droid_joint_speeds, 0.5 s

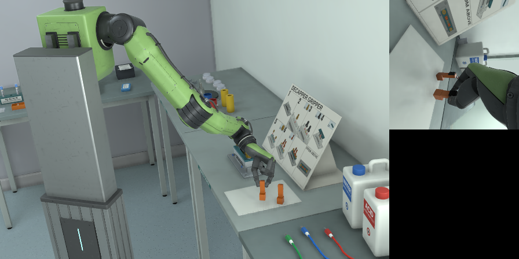R joints -21 43 79 -94 71, 122 -574 79, -70 -7 -71, 9 -100 0, 4, tips 15 32 125, 16 58 126, 7 44 64, -10 41 57. Torso joints 934. Base. Camera -1420 -999 979, 85 36 -39, 35 -93 -10

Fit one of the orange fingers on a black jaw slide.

[-0.10, 0.10, 0.28, 0.10, -0.24, 1.00, 0.000, 0.000, 0.000, 0.000, 0.000, 0.000, 0.000, 0.002, -0.001, 0.000, 0.003, -0.003, 0.000, 0.000, 0.000, 0.000]
